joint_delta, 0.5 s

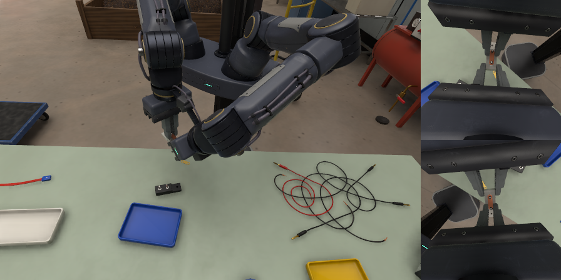R joints -35 73 12 49 -28 74 -24, 517 173 116, 0 -1 -100, 97 -25 1, 10. L joints 42 61 48 71 -20 77 -103, 528 213 101, -18 -68 -71, -97 26 0, 23. Torso joints 520. Camera 830 495 525, -61 -38 -70, -57 82 5

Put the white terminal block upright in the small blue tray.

R502504499504499492501498 L500500500500501500500477
